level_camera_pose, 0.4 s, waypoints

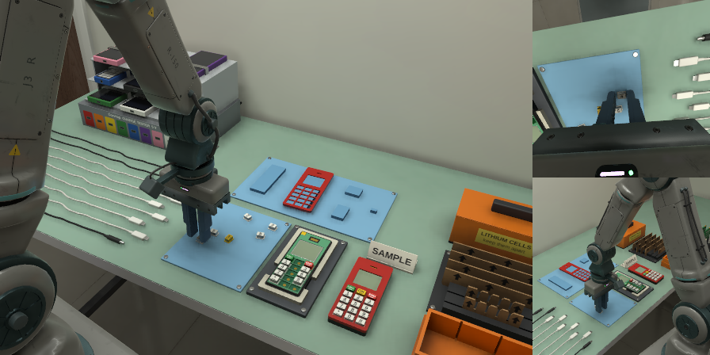R -117 558 642, -1 100 -1, -85 0 52, 17. Base. Camera 588, 0 57 82, 100 0 0
R471640410499600499415500552017 B500500500

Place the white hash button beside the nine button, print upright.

R471642411499600499415500553017
